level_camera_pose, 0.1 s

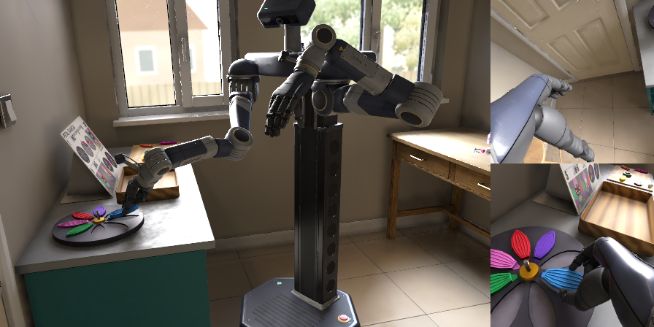R -409 494 1212, -46 88 -13, -29 -1 96, 20, tips 15 23 124, 15 70 125, 6 45 63, -10 43 56, -22 41 51. L 96 204 1005, 0 100 0, 74 0 67, 96, tips 15 12 123, 21 -106 124, 4 -106 125, -13 -107 122, -28 -104 102. Base. Camera 547, -1 28 96, 100 4 0
R398623553454588487471499596020t500500500i500500500m500500500r500500500l500500500 L524551501500600500574500567096t500500500i500500500m500500500r500500500l500500500 B500500500

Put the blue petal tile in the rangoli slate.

R398625553454587485470500595004t503516496i502485496l500501500
